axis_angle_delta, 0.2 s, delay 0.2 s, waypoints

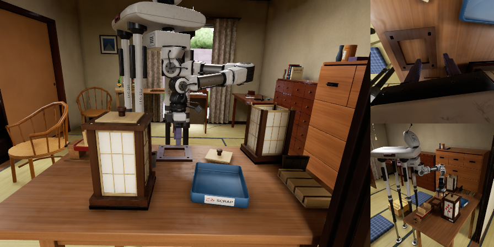R 529 -129 98, -1 -1 -100, 94 -34 0, 54. Base. Camera 1209 -497 386, -83 49 -27, 50 86 3

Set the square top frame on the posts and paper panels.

position: -0.4 -0.9 -3.6; rotation: 0.17 -0.08 -0.98 6.5
base: 0.0 0.0 0.0
